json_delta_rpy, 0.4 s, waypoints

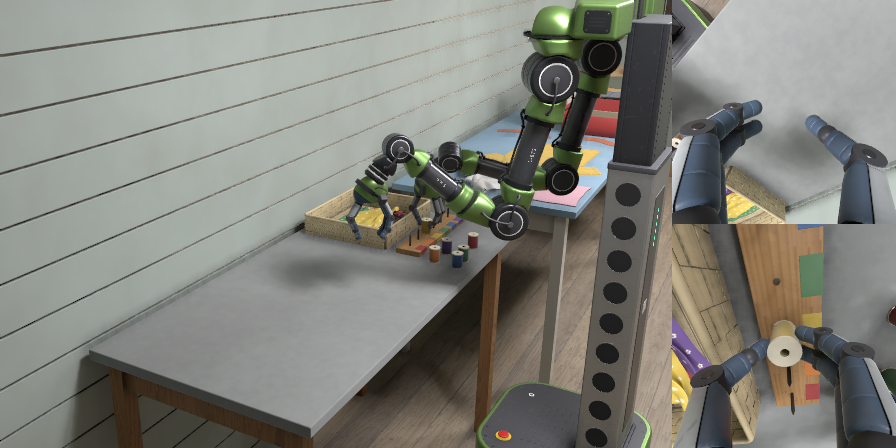R 500 3 57, 0 0 -100, -100 0 0, 24, tips 0 -22 145, 12 20 146, -12 19 146. L 447 465 183, 0 1 -100, 67 74 0, 45, tips 0 32 145, 12 -31 147, -12 -30 147. Base. Camera -466 2096 897, 50 -80 -35, -85 -53 -1

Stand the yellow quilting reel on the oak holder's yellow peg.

{"right": {"position": {"x": 0.6, "y": -0.2, "z": -2.8}, "grip": 0.08, "thumb": {"thumb_x": 0.0, "thumb_y": 2.0, "thumb_z": -1.0}, "index": {"index_x": 0.0, "index_y": -2.0, "index_z": -1.0}, "middle": {"middle_x": 0.0, "middle_y": -2.0, "middle_z": -1.0}}, "left": {"position": {"x": 0.1, "y": 0.2, "z": -0.1}, "thumb": {"thumb_x": 0.0, "thumb_y": 0.7, "thumb_z": -0.5}, "index": {"index_x": 0.0, "index_y": -0.4, "index_z": -0.5}, "middle": {"middle_x": 0.0, "middle_y": 0.1, "middle_z": 0.1}}}
